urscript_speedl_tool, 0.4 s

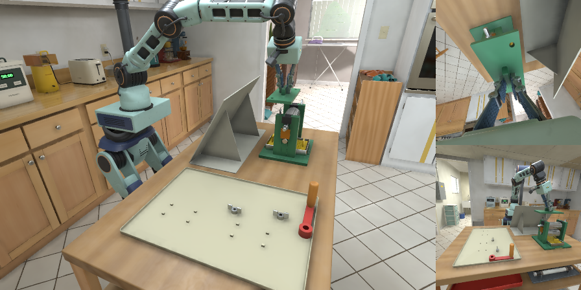R 236 218 900, 20 87 45, -90 -1 43, 13. Base. Camera 487, -1 44 90, 100 3 0

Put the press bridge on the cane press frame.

speedl(in_tool([0.000, 0.000, 0.000, 0.00, 0.00, 0.00]), a=5)
rq_move(242)
set_base([0.006, 0.080, -0.008])
